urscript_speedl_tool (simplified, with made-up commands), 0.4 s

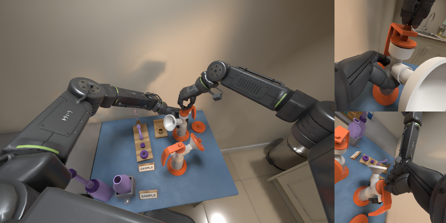R 81 429 392, 0 100 1, -100 0 7, 2, tips 13 32 104, 20 47 105, 5 45 105, -8 34 55, -18 33 50. L 75 554 394, 45 62 -64, -81 -3 -59, 42, tips 13 -14 104, 20 -68 105, 5 -69 105, -8 -34 55, -18 -33 50. Base. Camera 657, 0 76 65, 100 0 0

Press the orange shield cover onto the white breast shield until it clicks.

right: speedl(in_tool([0.000, 0.000, 0.022, -0.01, 0.00, 0.02]), a=5)
right: rq_move(245)
right: set_thumb([0.000, 0.000, 0.000])
right: set_index([0.000, 0.000, 0.000])
right: set_middle([-0.001, 0.003, 0.001])
right: set_ring([0.000, 0.000, 0.000])
right: set_little([0.000, 0.000, 0.000])
left: speedl(in_tool([0.000, 0.000, 0.000, 0.00, 0.00, 0.00]), a=5)
left: rq_move(184)
left: set_thumb([0.009, -0.069, -0.038])
left: set_index([-0.003, 0.045, -0.013])
left: set_middle([-0.003, 0.040, -0.013])
left: set_ring([0.000, 0.000, -0.008])
left: set_little([0.003, -0.003, -0.007])
set_base([0.000, 0.000, 0.000])
